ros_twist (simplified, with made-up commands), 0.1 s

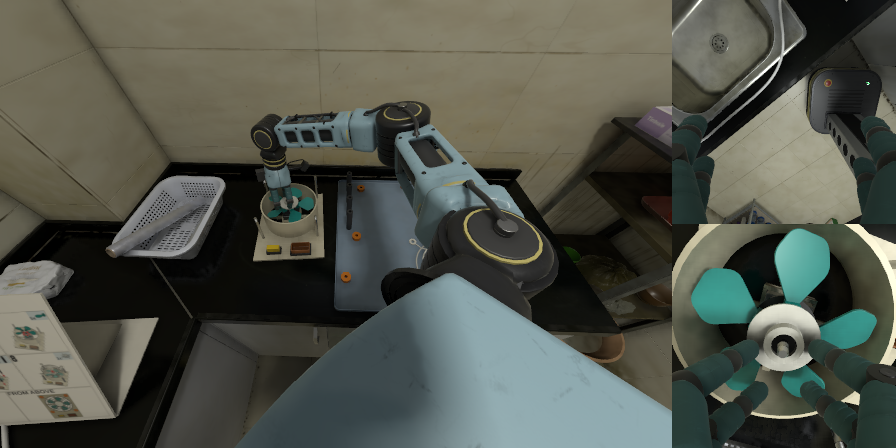R 560 -312 94, 3 6 -100, -89 45 0, 36, tips 19 -26 131, 19 26 131, -19 21 130, -19 -21 130. L 231 392 330, 0 0 -100, 0 -100 0, 112, tips 19 66 131, 19 -66 131, -19 -66 131, -19 66 131. Base. Head -48 51. Camera 103 -56 599, 42 -46 -78, -74 -67 0

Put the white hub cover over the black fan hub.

right_twist: {linear: {x: 0.000, y: 0.000, z: 0.000}, angular: {x: 0.00, y: 0.00, z: 0.00}}
right_gripper: {position: 0.040}
right_thumb: {thumb_x: 0.010, thumb_y: -0.030, thumb_z: 0.000}
right_index: {index_x: 0.000, index_y: 0.040, index_z: 0.000}
right_middle: {middle_x: 0.000, middle_y: 0.042, middle_z: 0.000}
right_ring: {ring_x: 0.000, ring_y: -0.031, ring_z: 0.000}
left_twist: {linear: {x: 0.000, y: 0.000, z: 0.000}, angular: {x: 0.00, y: 0.00, z: 0.00}}
left_gripper: {position: 0.112}
left_thumb: {thumb_x: 0.000, thumb_y: 0.000, thumb_z: 0.000}
left_index: {index_x: 0.000, index_y: 0.000, index_z: 0.000}
left_middle: {middle_x: 0.000, middle_y: 0.000, middle_z: 0.000}
left_ring: {ring_x: 0.000, ring_y: 0.000, ring_z: 0.000}
cmd_vel: {linear: {x: 0.000, y: 0.000}, angular: {z: 0.00}}
head: {pan: 0.00, tilt: 0.00}
